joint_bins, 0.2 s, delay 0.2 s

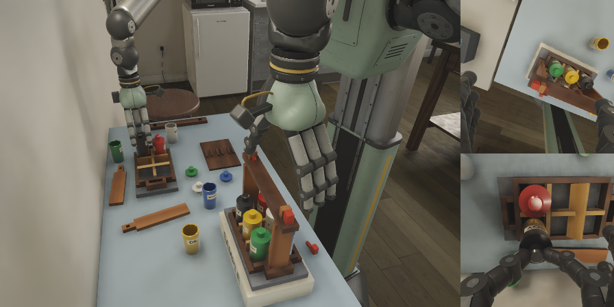R joints 96 56 -120 96 -62 3 51, 517 -352 139, 1 7 -100, 20 98 7, 11, tips 0 -16 144, 23 78 145, 0 13 146, -23 78 145. L joints 138 47 -130 122 -71 25 -107, 455 263 365, 0 0 -100, 9 -100 0, 126, tips 0 76 145, 23 -74 147, 0 -74 147, -23 -74 147. Torso joints 835. Base. Camera 717 552 657, -42 -71 -57, -86 51 0

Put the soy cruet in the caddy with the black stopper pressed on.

125 127 128 126 130 127 127 0 128 128 128 128 128 128 128 128 128 128 128 128 128 128 128 128 128 128 128 255 128 128 128 128 128 128 128 128 128 128 128 128 128 128 128 128
